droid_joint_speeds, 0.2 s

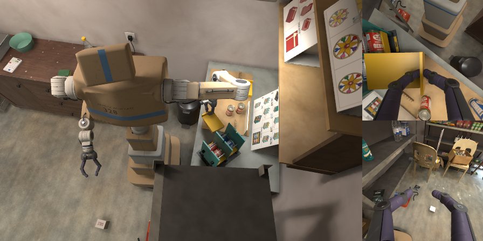R joints -34 0 2 112 -9 -19 85, 332 -250 990, 85 11 -52, 17 -98 6, 40, tips 0 -29 146, 0 28 147. L joints -36 83 -109 113 68 -7 95, -109 453 1010, 22 -11 -97, -85 -51 -13, 0, tips 0 7 145, 0 -9 146. Torso joints 741. Base. Camera 587 319 2306, -44 -3 -90, -4 100 -1

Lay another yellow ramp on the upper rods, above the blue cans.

[0.00, 0.00, 0.00, 0.00, 0.00, 0.00, 0.00, 0.68, 0.000, 0.000, 0.000, 0.000, 0.000, 0.000, 0.07, 0.12, 0.05, 0.03, -0.11, 0.00, 0.09, 1.00, 0.000, 0.000, 0.000, 0.000, 0.000, 0.000, 0.000, 0.000, 0.000, 0.00]
